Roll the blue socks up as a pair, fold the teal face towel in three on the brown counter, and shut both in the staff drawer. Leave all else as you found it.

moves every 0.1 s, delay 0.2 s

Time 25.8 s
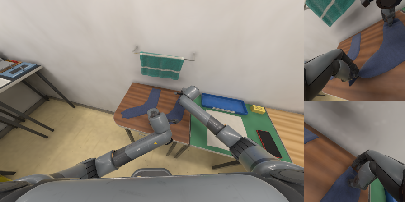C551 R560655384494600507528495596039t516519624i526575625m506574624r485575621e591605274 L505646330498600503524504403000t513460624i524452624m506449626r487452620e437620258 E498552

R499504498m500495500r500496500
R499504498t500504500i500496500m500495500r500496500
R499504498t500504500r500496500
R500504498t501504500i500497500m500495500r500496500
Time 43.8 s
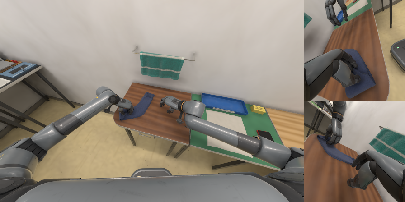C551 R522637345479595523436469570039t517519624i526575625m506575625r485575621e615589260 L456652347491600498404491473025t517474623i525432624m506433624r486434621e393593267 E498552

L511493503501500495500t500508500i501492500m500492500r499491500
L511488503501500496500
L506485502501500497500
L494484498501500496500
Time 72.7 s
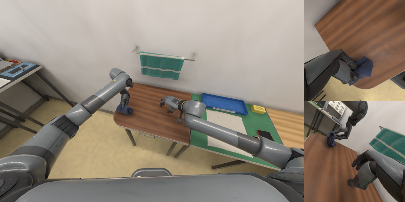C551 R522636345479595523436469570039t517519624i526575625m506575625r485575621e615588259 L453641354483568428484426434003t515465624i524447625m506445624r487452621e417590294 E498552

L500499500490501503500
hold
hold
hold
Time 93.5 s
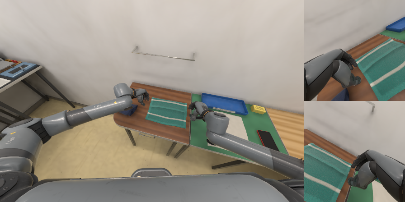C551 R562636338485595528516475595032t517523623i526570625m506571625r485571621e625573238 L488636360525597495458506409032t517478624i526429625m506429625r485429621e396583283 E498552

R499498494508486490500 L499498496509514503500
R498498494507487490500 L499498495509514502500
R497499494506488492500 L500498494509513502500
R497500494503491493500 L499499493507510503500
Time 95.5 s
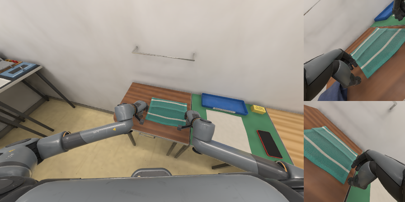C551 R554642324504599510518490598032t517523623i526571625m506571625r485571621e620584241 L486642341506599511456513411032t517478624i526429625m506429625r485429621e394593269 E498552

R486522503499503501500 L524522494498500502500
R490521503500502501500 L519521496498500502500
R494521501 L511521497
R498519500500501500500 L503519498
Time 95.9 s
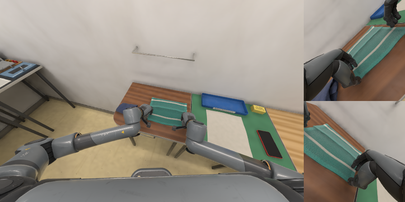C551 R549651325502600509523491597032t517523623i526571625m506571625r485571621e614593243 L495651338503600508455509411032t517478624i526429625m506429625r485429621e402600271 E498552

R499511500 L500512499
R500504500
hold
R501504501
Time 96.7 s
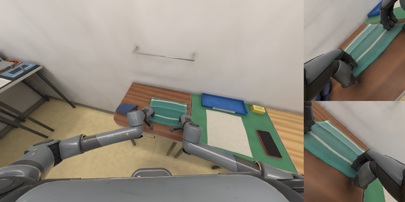C551 R548655326502600509524491597028t516524623i525568625m506569625r485569621e613596244 L497655339503600508455508411029t516477623i525432625m506431625r485430621e404602272 E498552

R502505503500500500500t501506500i500495500m500494500r500495500 L500505503t501494500i499507500m500505500r500505500
Rt501507500i500495500m500494500r500495500 L500505504i499507500m500505500r500505500
R502505504i499495500m500494500r500495500 Lt501494500i499507499m500505500r500505500
Rt502509499i499495500m500494499r500495500 L499505504t501493499i499508499m500505500r500505500
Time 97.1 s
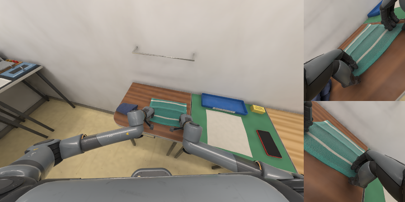C551 R548655326502600508523491597020t515525624i525562625m506561625r486563621e613595244 L497655339503600508455508411021t516476624i525439625m506437625r486437621e405602272 E498552

R503505503t502509499i499495500m500494500r500495500 Lt501492499i499507499m500505500r500505500
R503504503t501509499i499494500m500494500r500495500 L499505504i499506500m500505500r500505500
Ri499494500m500495500r500495500 Lt500494500i499506500m500505500r500505500
R502504502t500506500i499494500m500494500r500495500 L499504503t500495500i499506499m500505500r500505500
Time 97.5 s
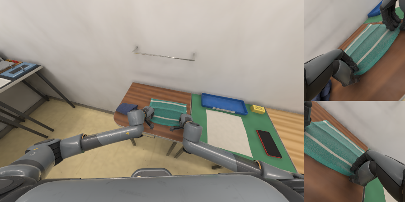C551 R549655327502600508523491597007t516533624i524556625m506555625r487557621e613595244 L497655340504600508455508411009t517470624i524446625m506443625r486443621e405602272 E498552

R502503502t500506500i499493499m500494500r500495500 Lt500495500m500505500r500505500
Rt500507499r500495500 Lt500493500m500506500r500505500
R502504502t501511497i499493498m500496498r500495500 L499504503t500494499m500506499r500505500
Rt503527490i499484494m500491495 Lt501481494i499510496m500506497r500504500
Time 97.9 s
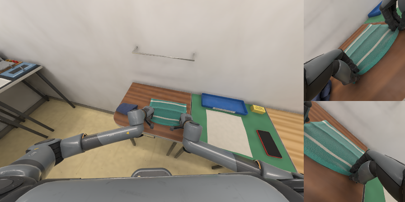C551 R549655327502600509523491597002t516533625i524552625m506551626r487551621e613596244 L497655340504600508455509411004t517469625i524450625m506448626r487448621e405602272 E498552

R502502502499500500500t506541480i498477488m500487492 L499503504t504466485i498518491m500509494
R504492507497499500500t507544476i498474486m500485491 L500493508498500501500t506456477i498525487m500512493
R506480513494498499500e507488516 L502481514495500502500
R506473516494498500500e507486520 L503473516494501502500
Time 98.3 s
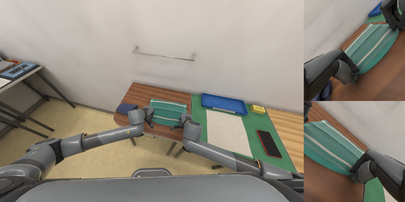C551 R549654328502600507523493597000t516535624i524551625m506551626r487548621e613595245 L497653341503600506455507411000t517467624i524450625m506451624r487452621e405601274 E498552

R505474514494498500500m500485492e506488517 L503474514495501502500e503483523
R502483507496499500500e503493510 L501484508497501501500t506457478
L500494502
hold
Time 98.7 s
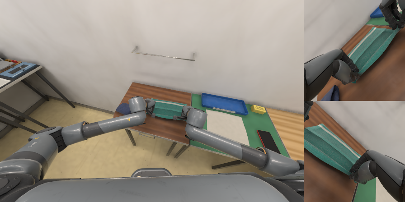C551 R551644333502600499520501598000t517536624i524552625m506551626r487548621e616590251 L498644346501600499454499411000t517466624i524451625m506451624r487452621e406595282 E498552

hold
Lm500512493
R501499503 L500499503499500501500
R505488515498501501500 L503489516496499502500
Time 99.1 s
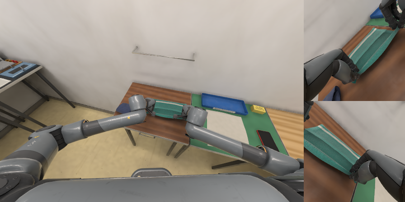C551 R551644333502600499520501598000t517536624i524552625m506551626r487548621e616590252 L498644346501600499454499411000t517466624i524450625m506451624r487452621e406595282 E498552

R509478529495502502500 L508478530493498503500
R511479536493502503500 L510479537492498504500
R511487537493502503500 L510487537493499504500
R511500536493502502500 L510500535496501502500
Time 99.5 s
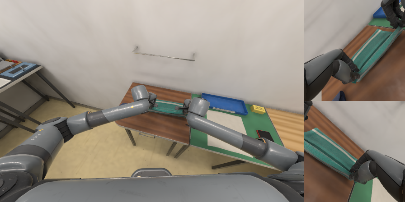C551 R554637343499600492522508597000t517536624i524552625m506551626r487548621e615588260 L501637357496599490456489411000t517466624i524450625m506451624r487452621e414590292 E498552

R510513534493502501500 L509513533498502502500
R508522529494501501500 L507523529499502502500
R507527524495500502500e489503516 L506527524498502502500
R507529519496499502500 L505529519498502503500
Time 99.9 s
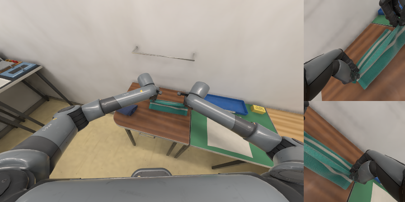C551 R558641358496598482524519595000t517536624i524551625m506551626r487548621e609590270 L505641371493599485455483413000t517466624i524450625m506451624r487452621e427587300 E498552

R506526516498499502500t506542478i498474487 L504526516498502503500t506459479i498525487m500511494
R504516510t504532485i499483492m500492494r500504500 L502516510498500502500t504468486i499515493m500505496r500496500
R502504505500500499500t501510495i500501498m500506498r499511500 L501504506499498500500t501489495i500497499m500492499r499489501
R501499503t500494499i501513500m500513500r499516501 L500499504t500505499i501485500m500487500r499484501
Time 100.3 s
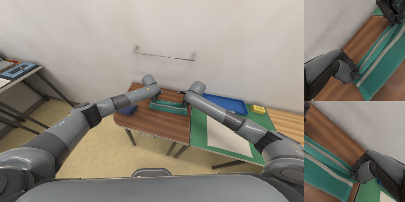C551 R560651365493597477523524594000t517536624i524551625m506551626r487548621e605591275 L507651378489597480454477414000t517466624i524450625m506451624r487452621e438586302 E498552

R501497503t500490500i501513499m500514499r499511500 L499497503500498500500t500508500i501485499m500485500r499489500
R501495502501500499500t501487501i501514499m500512500r499509500 L501494502501498499500t500511501i501485499m500486501r499492499
R500491501502500499500t500497501i500502500m500501500r500501499 L502491502502499498500t500503501i500497500m500497501r500498499
R498485498506500498500t500497500i500503500m500502500r500505500 L501486498503501496500t500503500i500498500m500497500r500495500
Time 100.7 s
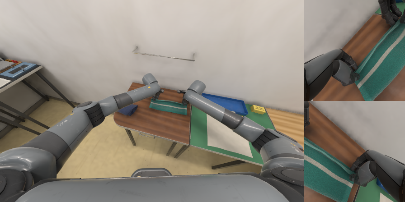C551 R561650366495597478523523595020t517529623i525565624m506565624r486563621e605591276 L507649379490597480456478413020t517471623i525435624m506435624r486437621e439585303 E498552

R497479495510500498500 L500479495505503494500t500501500
R495473492513499498500i500502500 L501474493507505493500i500499500m500499500e474499496
R495472491513499497500t500499500r500501500 L501473492507505493500
R497483493508499498500 L501483494504503495500
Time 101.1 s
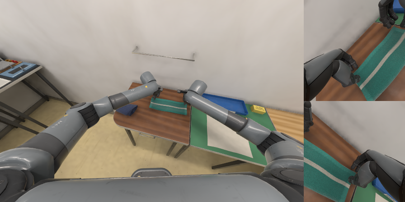C551 R560641365498600491523509597024t517526624i525567624m506567624r486567621e609590271 L508641378498599488451488414024t517473623i525433624m506433624r486433621e431585302 E498552

L500495498
hold
hold
L500500500
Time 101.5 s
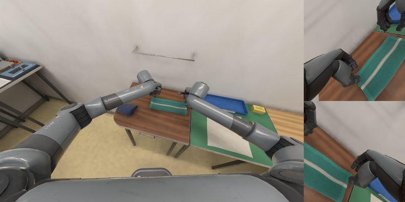C551 R559636364500600498522502597025t517526624i525568625m506567624r486567621e610589269 L508636377502600491448493415024t517473623i525433624m506433625r486433621e426585300 E498552

hold
hold
L501499500
R500500500
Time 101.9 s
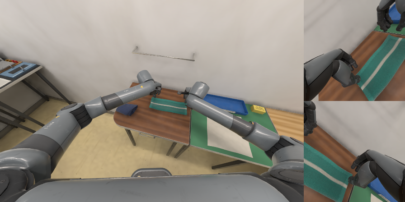C551 R559636364500600498522502597025t517526624i525568625m506567624r486567621e610589269 L508636377502600491449493415024t517473623i525433624m506433625r486433621e426585301 E498552

hold
hold
R505500496505494502500t500495500i500504500m500505500r500505500 L492500486503503497500
R509501492510488504500 L484499473506506493500
R509501489511486504500t500496500 L481498467506507491500
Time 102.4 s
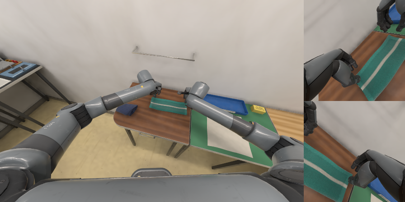C551 R559636363499600499521501598025t517526624i525568625m506567624r486567621e612588266 L508636376502600492448494415024t517473623i525433624m506433625r486433621e423586299 E498552

R509500489511486504500i500502500 L482498466506507491500
R509502491511486504500e515485472 L482499467506507492500
R510503492511486504500e512487474 L483500469506507492500
R510502492511486504500 L483501469506507491500
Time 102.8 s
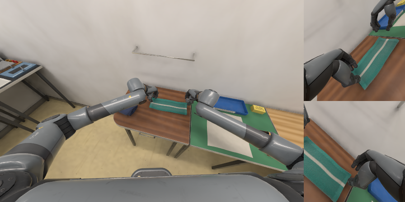C551 R563637360491599515501485599034t517522624i526572625m506572624r485572621e619583254 L501635363514599501440510421024t517474623i525433624m506433625r486433621e406591286 E498552

R509502492510486504500 L482500469506507491500
R508502493508485503500 L482501469506506492500
R506502494506484501500 L482503470507505492500
R504503496504484499500 L483505473507504492500
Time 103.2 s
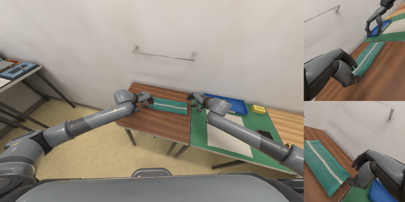C551 R567637357481594527481469593034t517521624i526572625m506572624r485572621e623578245 L493635349527596509434525429024t517474623i525433624m506433625r486433621e393591270 E498552

R502502498502484498500 L484507473507503492500
R500501500500484497500 L484508474508502492500
R500501501499483496500 L483509474508502492500
R501501501498483495500 L484509474508502491500
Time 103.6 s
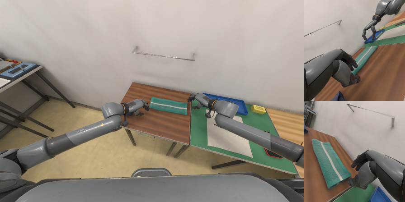C551 R568638355476593527458465584034t517521624i526572625m506572624r485572621e626566251 L486637337539590518435541437024t517474623i525433624m506433625r486433621e385591252 E498552

R501501501498483494500e496466533 L484510475508501491500
R501501500498483494500 L484511475508501492500
R500503498497483494500 L484510475509501492500
R499502499497483494500 L484510474509501492500
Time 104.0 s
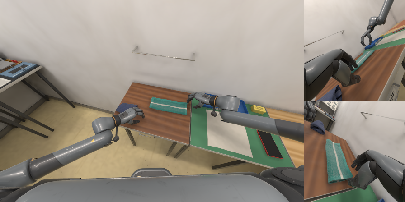C551 R568639356478596519436471571034t517521624i526572625m506572624r485572621e625552264 L480640326551581528440557444024t517474623i525433624m506433625r486433621e382589236 E498552

R499502500497483494500 L485511475508501492500
R499502500497484494500 L487512477508500492500
R499502500498486495500 L491514478509498492500
R499502500498489497500 L497517479510496492500
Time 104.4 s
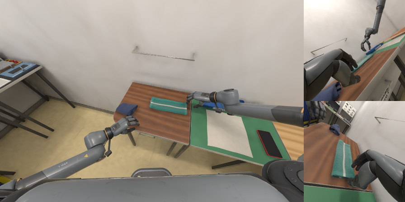C551 R568640355483598511417480553034t517521624i526572625m506572624r485572621e621548273 L473644315561570538447571454024t517474623i525433624m506433625r486433621e382587226 E498552

R500501500499492497500 L502519481510494492500
R500500500499495498500 L507523484510492493500
R499500500499497499500 L512526486510490493500
L515528488510488493500
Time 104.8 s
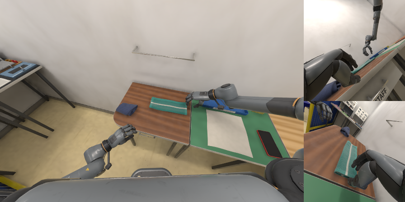C551 R568640355487599506409485539034t517521624i526572625m506572624r485572621e619547277 L472651307565555552459583462024t517474623i525433624m506433625r486433621e390595216 E498552

L516529489510487493500
L518529488511488493500
L517529490511488493500
L516528494510487493500
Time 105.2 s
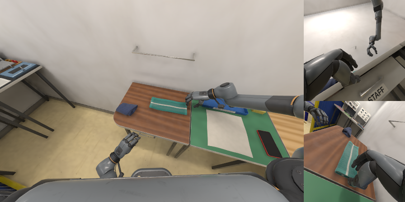C551 R568641355487599505409486538034t517521624i526572625m506572624r485572621e619547278 L478663302559539571475592470024t517474623i525433624m506433625r486433621e407609212 E498552

R500500501 L514526499510487493500
L513525505511488493500
L511522509510489494500
L506513506505493497500
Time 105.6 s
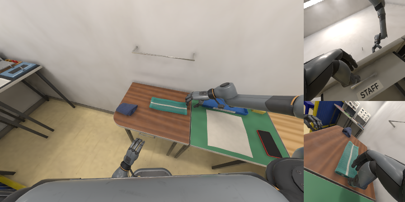C551 R568641355487599505409486538034t517521624i526572625m506572624r485572621e619547278 L485675301547519587491598484024t517474623i525433624m506433625r486433621e429620220 E498552

L501505502501497500500
hold
hold
L499500500
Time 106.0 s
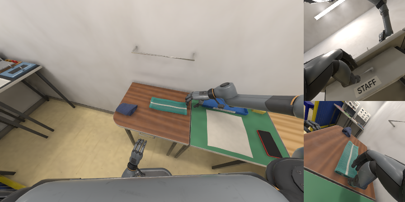C551 R568641355487599505409486538034t517521624i526572625m506572624r485572621e619547278 L487679303539510591496599490024t517474623i525433624m506433625r486433621e438623226 E498552

hold
hold
R500500501
hold
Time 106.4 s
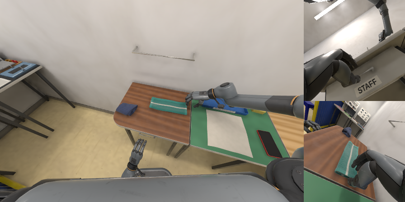C551 R568641355487599505409486538034t517521624i526572625m506572624r485572621e619547278 L486679303539511591496599490024t517474623i525433624m506433625r486433621e437623225 E498552

R500500500
hold
hold
L503501507
L506501514
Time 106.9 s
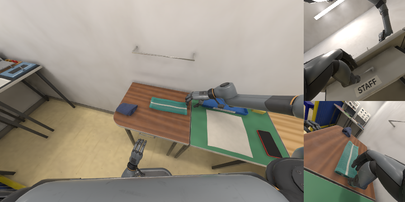C551 R568641355487599505409486538034t517521624i526572625m506572624r485572621e619548278 L486679303539511591496599490024t517474623i525433624m506433625r486433621e437623225 E498552

L507501517
L507502517
L507502516
L506501515
